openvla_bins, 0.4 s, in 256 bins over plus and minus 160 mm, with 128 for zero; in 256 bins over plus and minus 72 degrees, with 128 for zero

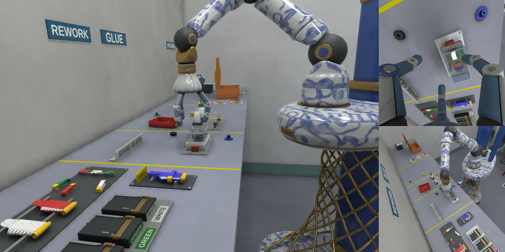R -2 -25 877, 4 97 24, 45 20 -87, 88, tips 0 -52 146, 45 26 147, -45 25 147. Base. Camera 282, -4 -97 -25

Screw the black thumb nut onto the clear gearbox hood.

97 125 189 127 88 118 159 128 128 128 128 128 128 128 128 128 128 128 128
